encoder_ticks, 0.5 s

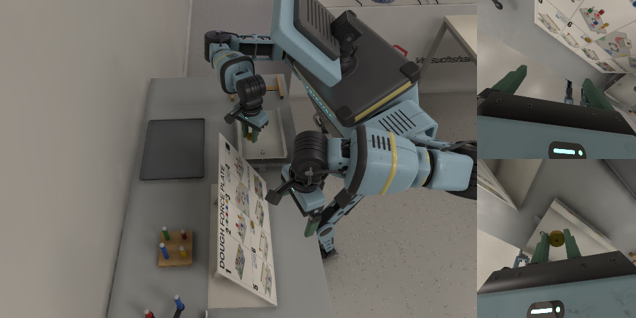R joints 122 23 -81 118 -81 97 -113, 383 -49 132, -1 1 -100, 48 -88 -1, 28. L joints 11 131 33 104 130 -89 32, 435 348 288, 0 0 -100, 0 -100 0, 110. Torso joints 388. Base. Camera 719 696 1006, -23 -59 -77, -93 37 -1
3441,2314,1123,3390,1121,3150,758,28,2168,3540,2427,3229,3526,1034,2413,110,388,0,0,2048

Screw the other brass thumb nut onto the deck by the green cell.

3425,2251,1125,3418,1111,3144,662,0,2168,3540,2427,3229,3526,1034,2413,110,388,0,0,2048
